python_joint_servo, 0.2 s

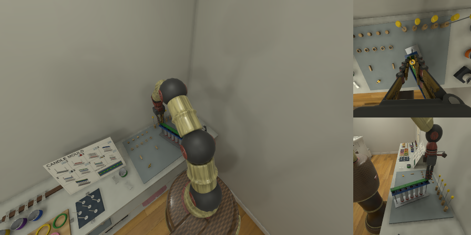R joints 13 30 30 75 0 44 170, 668 -148 221, 0 0 -100, -5 -100 0, 16. Torso joints 429. Base. Camera 45 143 1057, 52 -39 -76, -60 -80 0
arm.servo_j([0.230, 0.523, 0.530, 1.310, 0.001, 0.771, 2.960])
arm.gripper.move(0.016)
torso.move(0.429)
base.move(0.000, 0.000, 0.000)

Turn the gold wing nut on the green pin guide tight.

arm.servo_j([0.231, 0.524, 0.529, 1.309, 0.002, 0.773, 2.952])
arm.gripper.move(0.045)
